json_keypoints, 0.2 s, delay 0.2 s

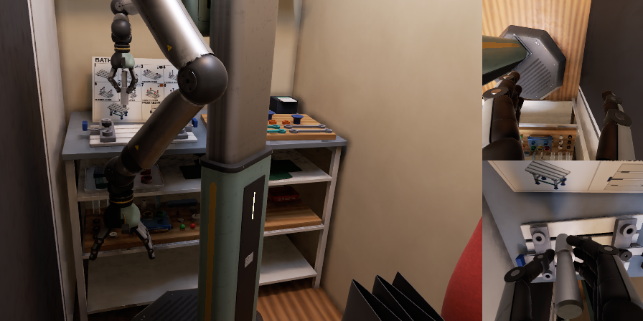R 591 -250 972, 0 0 -100, -64 -77 0, 26, tips 0 -20 144, 23 15 145, 0 23 147, -23 15 145. L 75 251 671, 0 2 -100, 66 75 1, 126, tips 0 76 145, 23 -74 147, 0 -74 147, -23 -74 147. Base. Camera -645 889 1301, 47 -81 -35, -85 -52 6
{"right": {"points": [591.2, -250.5, 1091.7, 605.8, -232.7, 971.7, 576.2, -267.9, 971.7], "thumb": [0.0, -20.3, 144.1], "index": [23.0, 14.8, 144.9], "middle": [0.0, 23.5, 147.1], "ring": [-23.0, 15.0, 144.8]}, "left": {"points": [75.2, 248.1, 791.1, 123.2, 305.6, 672.2, 26.2, 196.3, 670.0], "thumb": [0.0, 75.7, 144.9], "index": [23.0, -74.1, 146.5], "middle": [0.0, -74.1, 146.5], "ring": [-23.0, -74.0, 146.5]}, "base": [0.0, 0.0, 0.000]}

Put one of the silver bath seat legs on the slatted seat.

{"right": {"points": [625.2, -179.5, 1070.4, 633.3, -166.1, 950.4, 617.6, -193.4, 950.4], "thumb": [0.0, -13.2, 142.0], "index": [23.0, 15.6, 145.0], "middle": [0.0, 11.4, 143.6], "ring": [-23.0, 15.3, 144.9]}, "left": {"points": [75.2, 248.9, 790.7, 123.3, 306.2, 671.8, 26.3, 197.0, 669.7]}}
